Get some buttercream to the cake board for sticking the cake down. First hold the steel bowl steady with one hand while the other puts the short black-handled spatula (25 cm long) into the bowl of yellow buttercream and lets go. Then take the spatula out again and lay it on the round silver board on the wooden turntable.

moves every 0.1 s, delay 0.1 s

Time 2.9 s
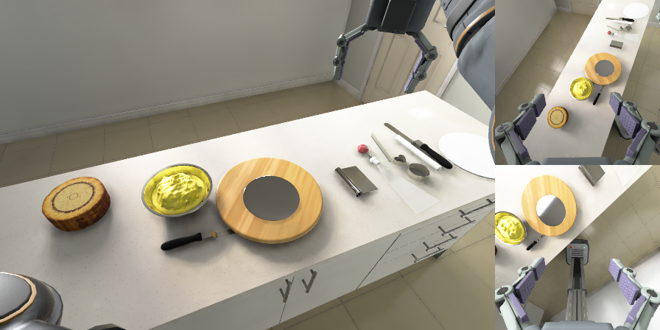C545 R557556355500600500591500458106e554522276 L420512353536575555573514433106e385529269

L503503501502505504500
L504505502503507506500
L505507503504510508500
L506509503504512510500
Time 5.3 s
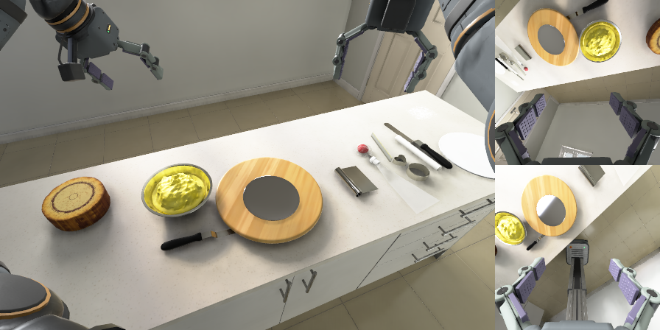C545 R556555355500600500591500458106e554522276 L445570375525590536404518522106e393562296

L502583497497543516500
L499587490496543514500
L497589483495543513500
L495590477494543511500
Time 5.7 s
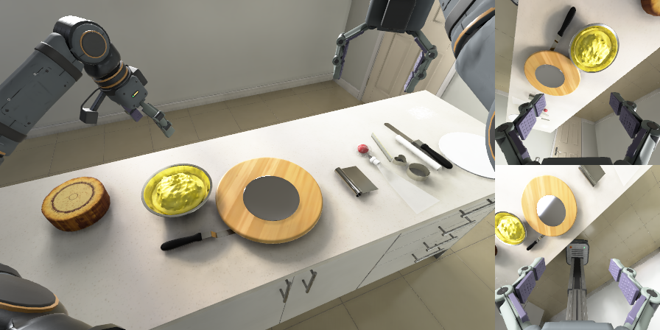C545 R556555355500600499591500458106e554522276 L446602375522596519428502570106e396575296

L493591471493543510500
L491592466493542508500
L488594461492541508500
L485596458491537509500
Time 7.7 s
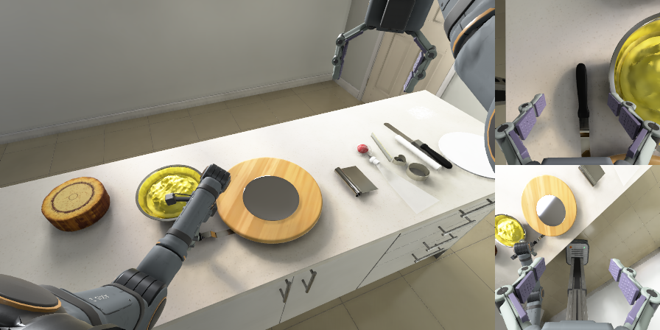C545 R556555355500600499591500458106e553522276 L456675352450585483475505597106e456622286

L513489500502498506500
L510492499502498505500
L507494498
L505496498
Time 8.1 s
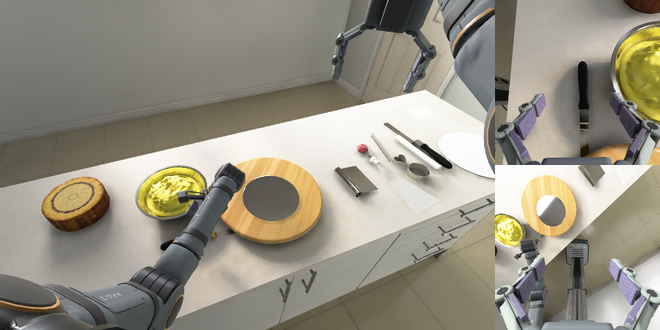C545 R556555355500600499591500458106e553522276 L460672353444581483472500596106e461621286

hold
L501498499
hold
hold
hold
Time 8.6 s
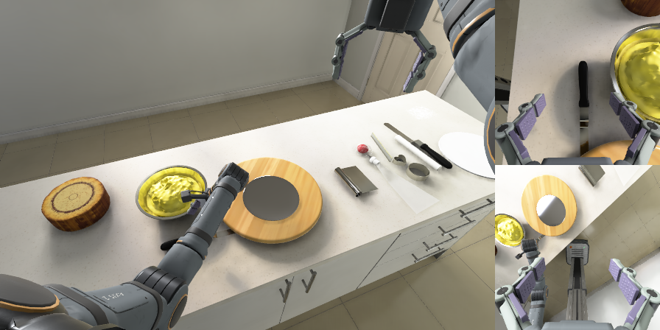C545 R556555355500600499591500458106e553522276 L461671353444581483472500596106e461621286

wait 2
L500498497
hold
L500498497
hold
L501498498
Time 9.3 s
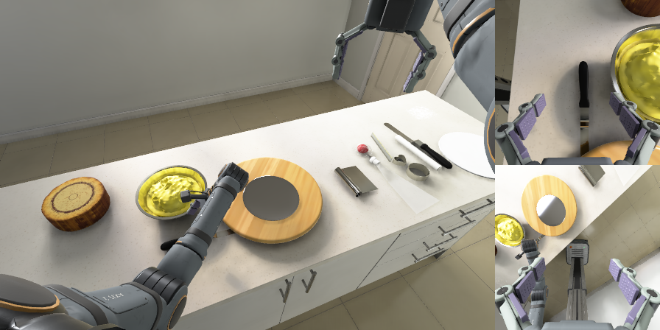C545 R556555355500600499591500458106e553522276 L461671352444581484472500596106e461621286

hold
L501499498500500501460
L500499499500500501460
L500499499500500500460
L500498499500500500460
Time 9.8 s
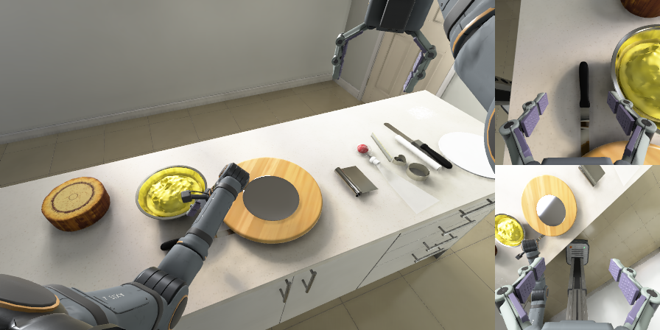C545 R556555355500600499591500458106e553522276 L461671352443581483472500596089e461621286

L500498498500500500461
hold
L501499498
hold
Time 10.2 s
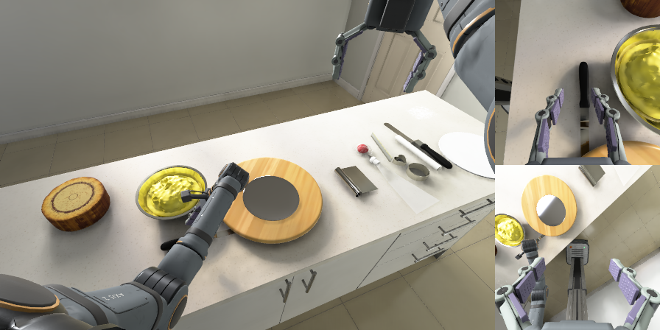C545 R556555355500600499591500458106e553522276 L461671352444581483472500596050e461621286

hold
L499502500500500501500
L497508502499500503500
L495516504499501505500
L493522506499501507500
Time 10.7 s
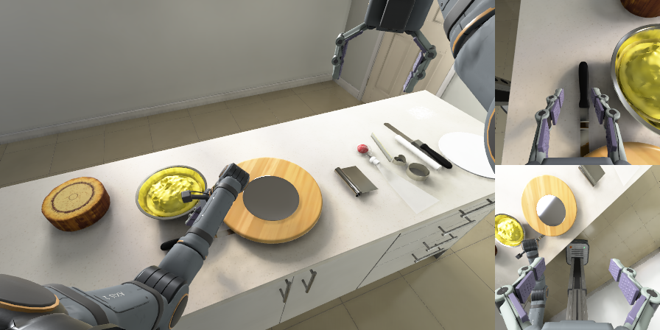C545 R556555355500600500591500458106e553522276 L460673353442579482472501596050e463620288

L493524505499501506500
L494523503499501505500
L495521500
L496518498
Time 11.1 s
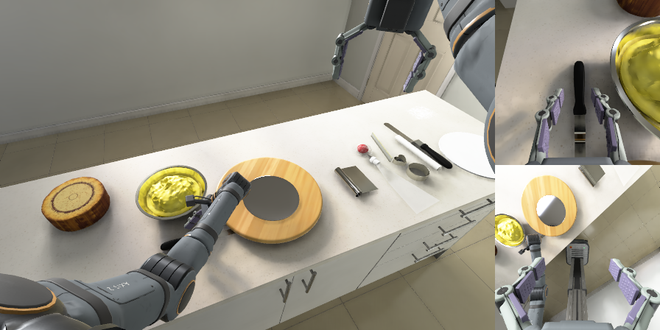C545 R556555355500600499591500458106e553522276 L457682355436574481473500596050e465617292

L497514498501500500500
L498511498
L499506498
L500502498
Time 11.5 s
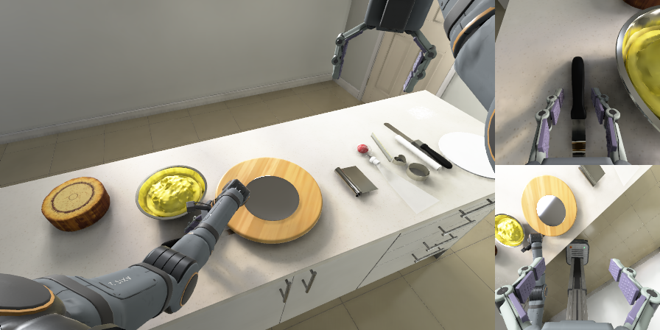C545 R556555355500600500591500458106e553522276 L456688355435574481473500596050e466616294

hold
hold
L500498498500500500460
L500498498500500500460
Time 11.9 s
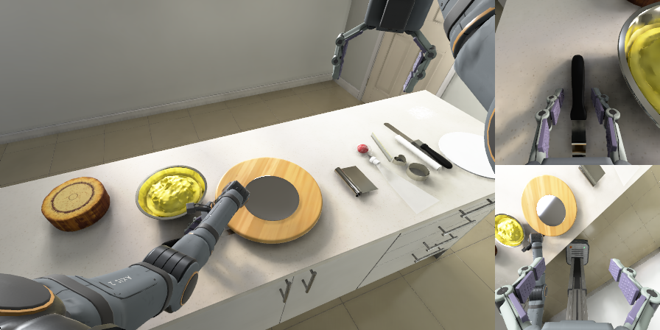C545 R556555355500600499591500458106e553522276 L456688355435574482473500596050e466616294

L500498498500500500460
L500498499500500500460
L500499498500500500464
hold
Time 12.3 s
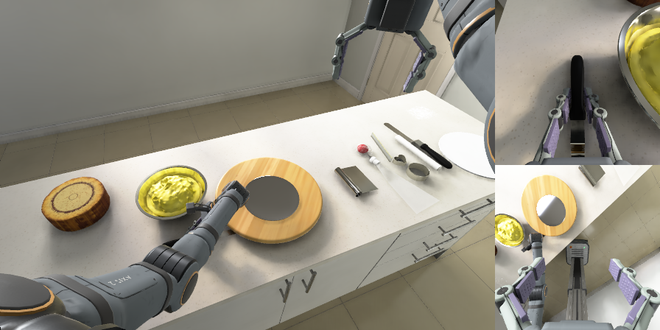C545 R556555355500600499591500458106e553522276 L456688355435574482473500596023e466616294

hold
hold
L496496497
L490494495
L478494492
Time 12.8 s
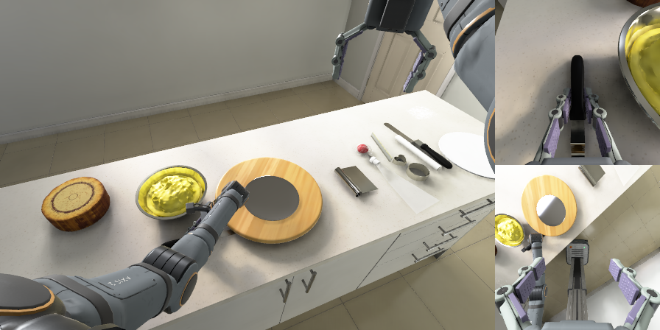C545 R556555355500600499591500458106e553522276 L455688355435574482473500596022e465616294

L469495489500500500500
L461493487
L458489487
L455485486
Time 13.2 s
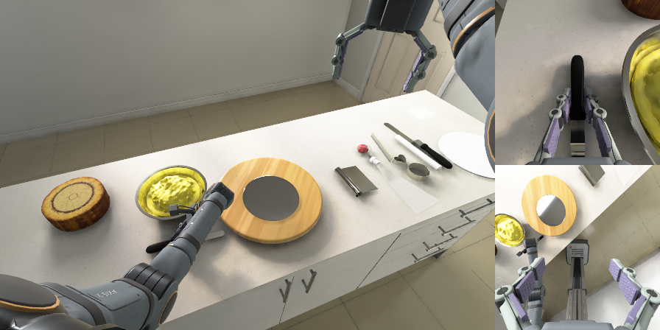C545 R556555355500600499591500458106e553522276 L442686351436575482473500596022e453622286

L453483486
L449485487500501501500
L446490488500502501500
L444495489
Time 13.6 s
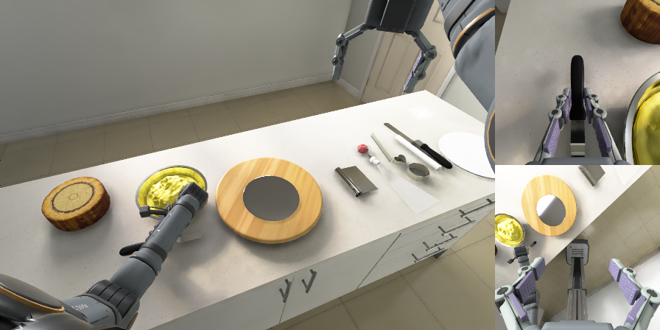C545 R556555355500600499591500458106e553522276 L423681347435574483474499597022e436622279

L443498490499502500500
L443499490500503500500
L443498490500503500500
L444498490500503500500
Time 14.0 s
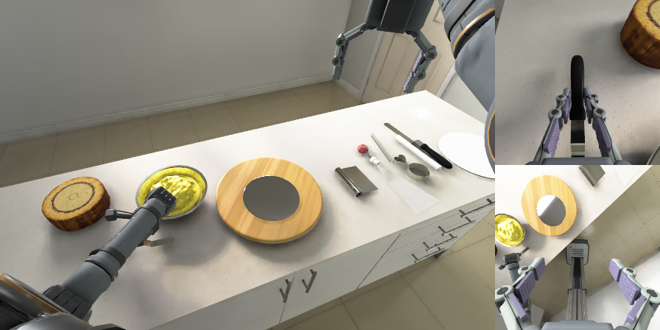C545 R556555355500600499591500458106e554522276 L402681343435574485478500597022e419616276

L444498490500503500500
L445499490
L448501491500502500500
L455505492500502500500
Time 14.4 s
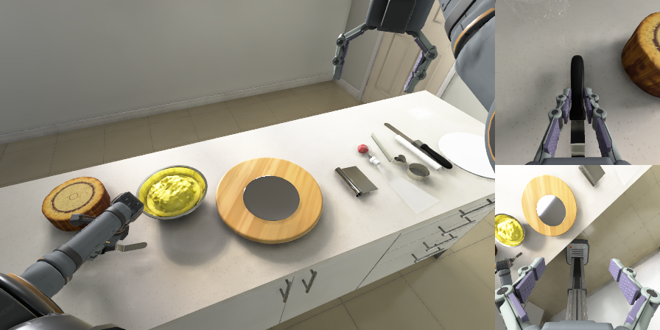C545 R556555355500600499591500458106e554522277 L382681341435574487480500598022e405607274

L464509493
L474512494
L481512494501501501500
L488510496
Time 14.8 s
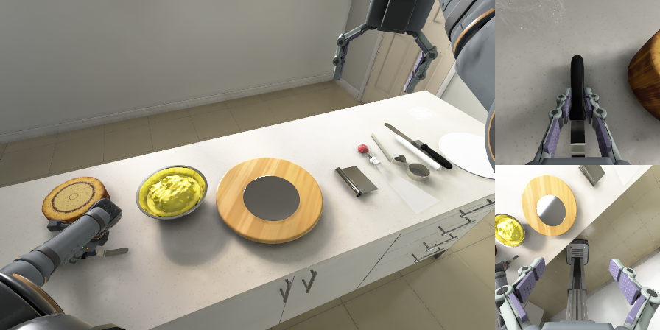C545 R556555355500600499591500458106e554522276 L370686339435575487482501598022e403604274

L492507496
L496504497
L499501498
hold
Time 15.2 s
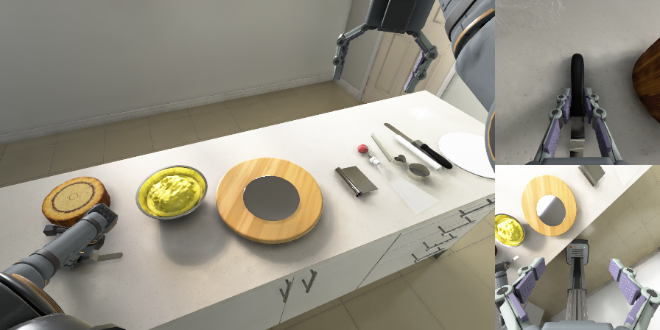C545 R556555355500600499591500458106e554522277 L367688338434574488482500598021e403605274

hold
hold
L501501498500500499518
hold
hold
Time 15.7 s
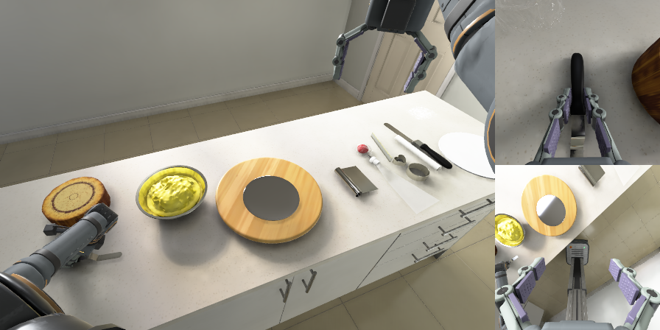C545 R556555355500600499591500458106e554522277 L367688339434574488482500598021e403605274

hold
hold
hold
hold
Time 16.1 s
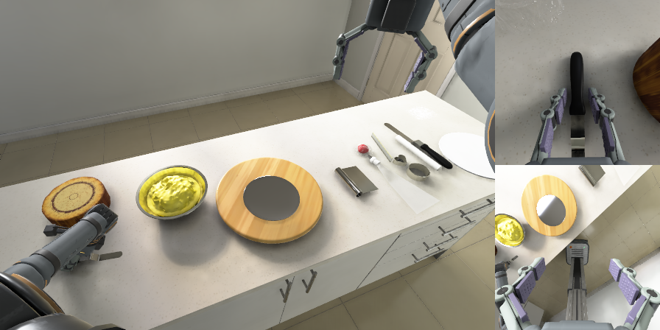C545 R556555355500600499591500458106e554522276 L368688338434575488482500598039e404605274

hold
L500497499
L501493499
L503486499
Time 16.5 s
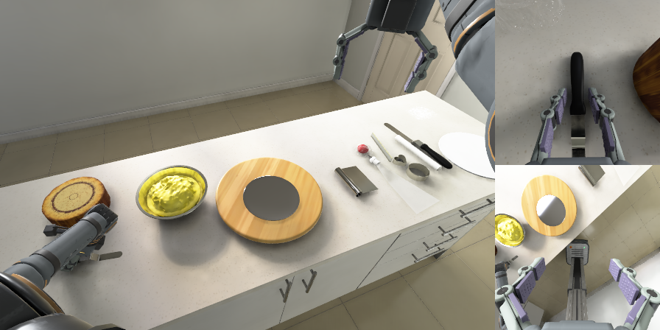C545 R556555355500600499591500458106e554522277 L368688338434575488482500598039e403605274

L506475499
L510464501500499500500
L515457502499495499500
L519456503499489498500
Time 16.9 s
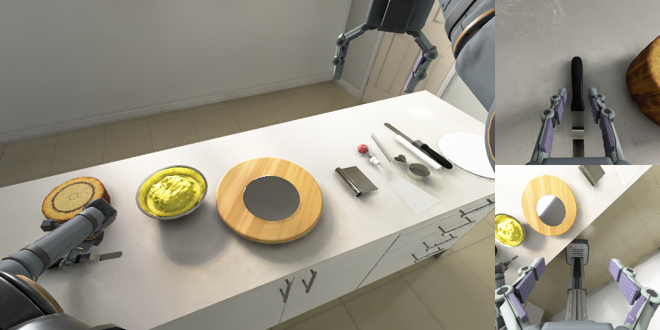C545 R556555355500600499591500458106e554522277 L371679339434575488482500598039e397597274

L521467505500480496500
L522480506501472494500
L522491507501468493500
L521495507500467494500
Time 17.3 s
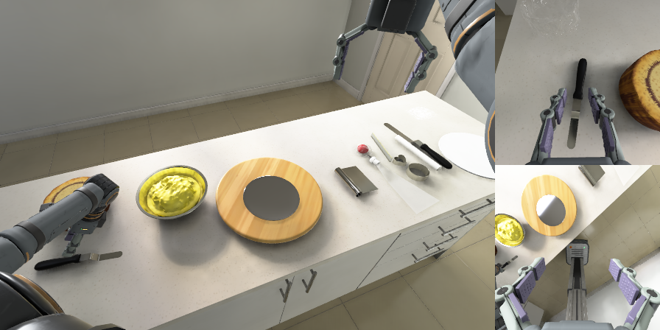C545 R556555355500600499591500458106e554522277 L378668341444578472457501590039e400597282

L521497506500467494500
L522497506501466494500
L522496506501467494500
L522496507501467494500
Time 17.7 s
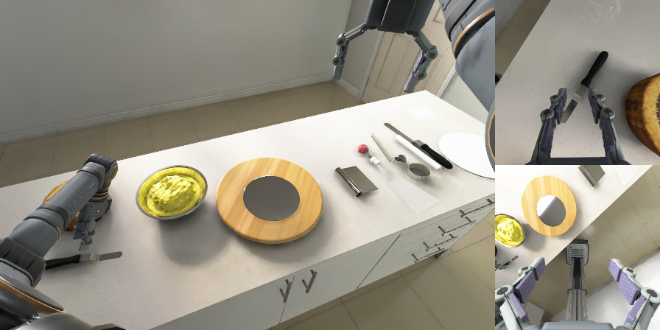C545 R556555355500600500591500458106e554522276 L386668344467582453423506563039e410600293

L521496507502467494500
L521496507502467494500
L521496507502467494500
L521496508501467494500
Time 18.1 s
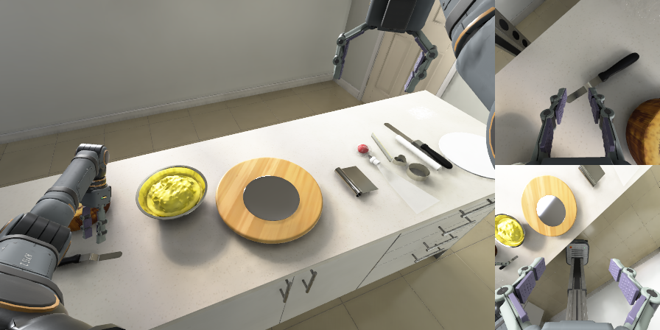C545 R556555355500600500591500458106e554522276 L393667347496584446404512526039e415596302

L521496508501467494500
L522495507501467494500
L522495507502467494500
L521495507502467494500
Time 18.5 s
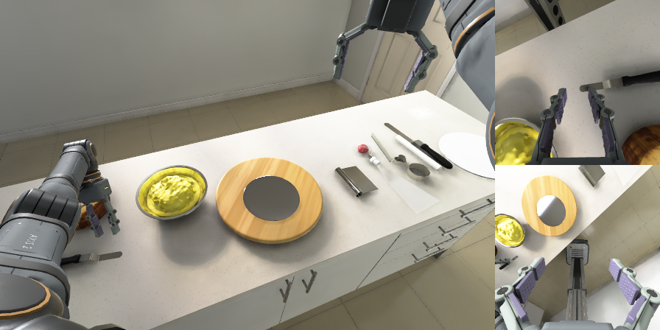C545 R556555355500600499591500458106e554522276 L401666351525584452403520484039e417591307

L521496507502467493500
L520495508502467493500
L521496508502467493500
L520495508502467494500
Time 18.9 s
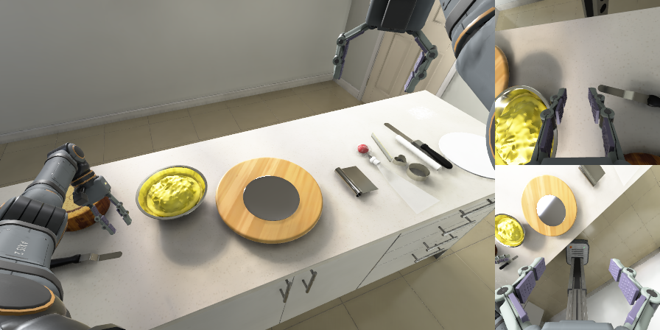C545 R556555355500600499591500458106e554522276 L408665355546582467417527450039e412592302

L521495508502467493500
L521495508502466493500
L521495508502466492500
L520495507502467492500
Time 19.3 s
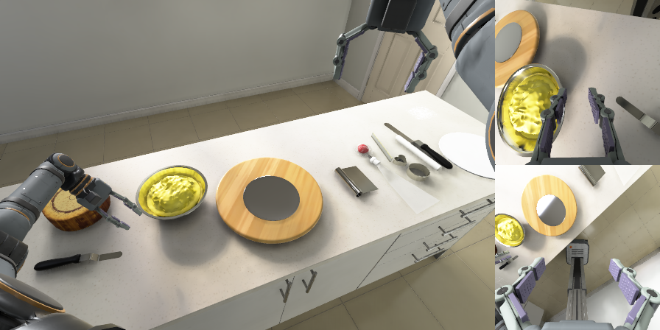C545 R556555355500600499591500458106e554522276 L416664360562578495452533419039e398591286

L517496506501473493500
L513497504501479495500
L509497501501488497500
hold
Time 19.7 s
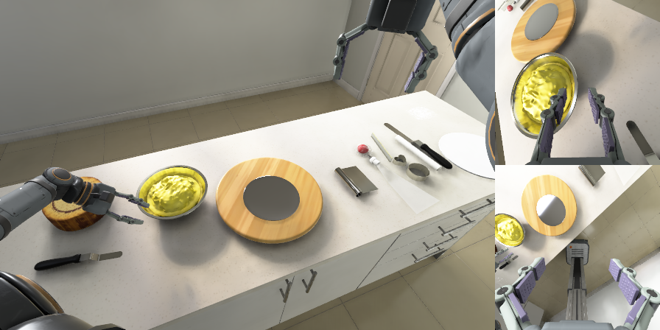C545 R557555355500600499591500458106e554522277 L421663363566573518484537408039e391583281

hold
hold
L501499497
hold
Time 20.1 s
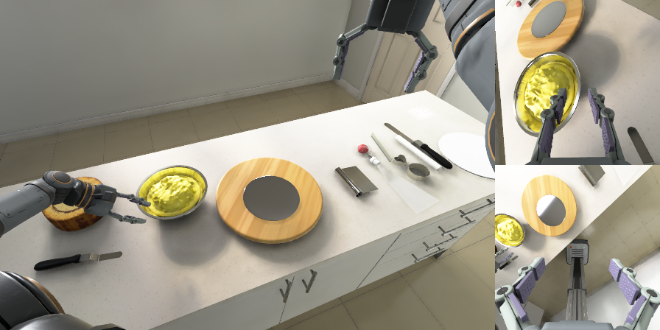C545 R556555355500600499591500458106e554522276 L422663363566573519486537408039e390583280

hold
L504502498500500500496
L507507500
L512512501
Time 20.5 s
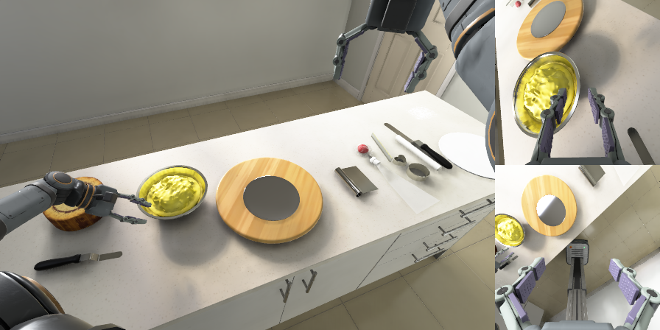C545 R556555355500600499591500458106e554522276 L422664363566573519486537408037e391584280

L514515502
L515516502
L514515502501500501500
L513513502
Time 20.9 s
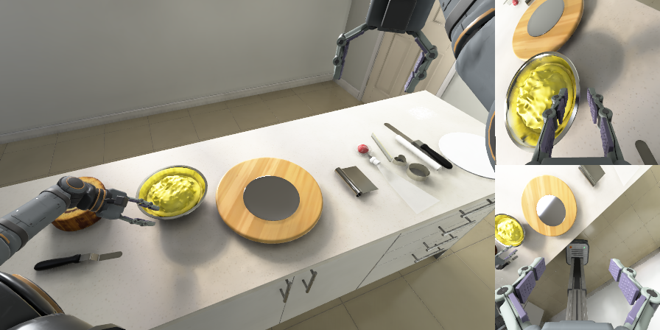C545 R556555355500600499591500458106e554522276 L428671365566572519486537408035e397594280

L511511501
L509509500
L507507500
hold
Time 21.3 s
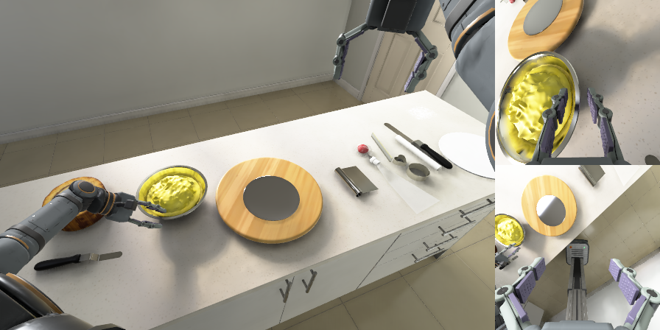C545 R556555355500600499591500458106e554522276 L431675365566573519486537408035e400598281

hold
hold
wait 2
L501498498500500500464
hold
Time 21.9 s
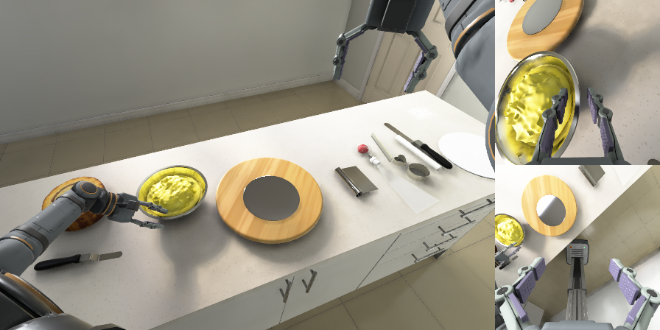C545 R556555355500600499591500458106e554522276 L432676366566573519486537408035e401599281

hold
hold
hold
hold
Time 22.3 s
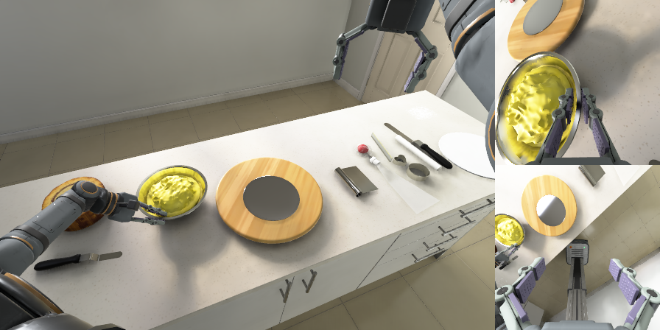C545 R556555355500600499591500458106e554522276 L432676366566573520486538409014e401599281

hold
hold
L497500491499502500500
L494500483499505500500
L489500472498509501500
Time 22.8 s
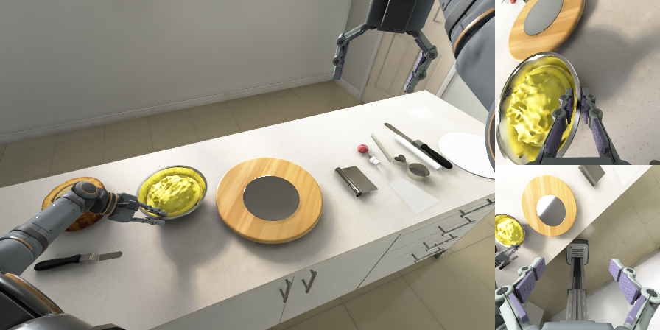C545 R556555355500600499591500458106e554522276 L432676366566572520485539409014e400599281

L487500464497511501500
L485500460497513501500
L485500459497515501500
L485500459497516501500
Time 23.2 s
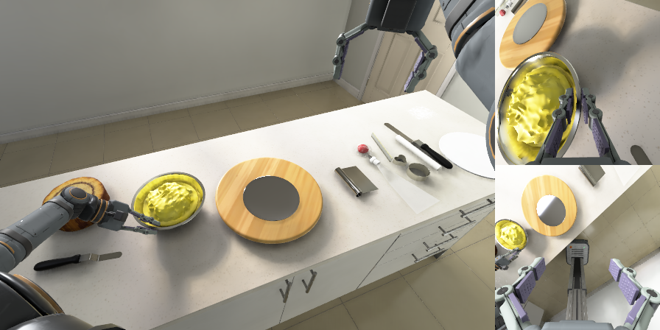C545 R556555355500600499591500458106e554522276 L426676354568572510472539412014e395593277

L486500459497516501500
L486500459498516501500
L486499459498516501500
L485499458498517501500
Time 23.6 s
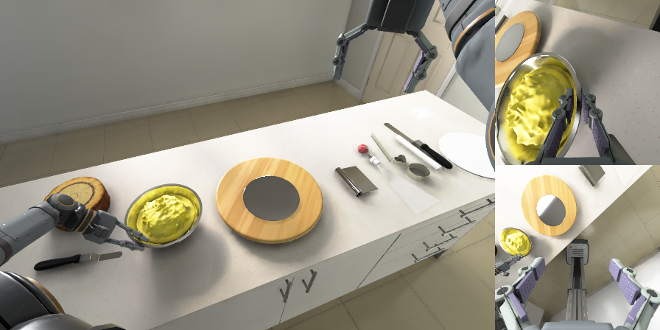C545 R556555355500600499591500458106e554522276 L421676341569572497456539419014e391588275

L485499459498517501500
L486499459498518501500
L487499462498518501500
L488498470498519501500
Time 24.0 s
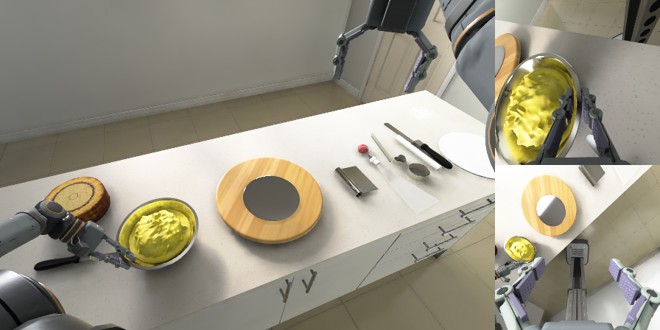C545 R556555355500600499591500458106e554522276 L416676330567572484442538428014e389585274

L489498481499519501500
L489498493500519501500
L490499500500518501500
L491500506500518501500
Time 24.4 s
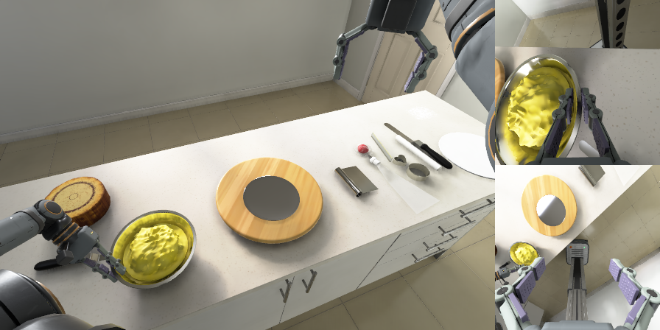C545 R556555355500600499591500458106e554522276 L411676323561572467426538445014e392589276

L492500509500518501500
L493500512500518501500
L494500513501517501500
L496500512501514502500
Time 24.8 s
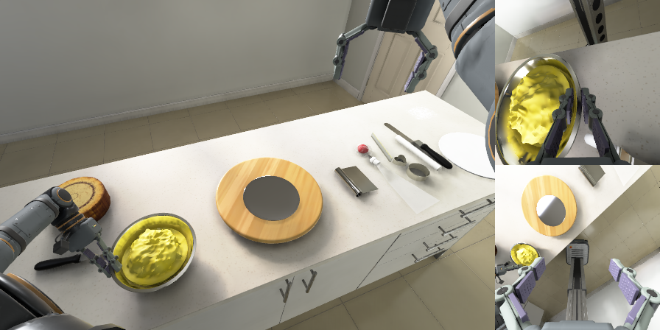C545 R556555355500600500591500458106e554522277 L408676327553571454415538463014e402598286

L498500509501511502500
hold
L500500501501503501500
hold
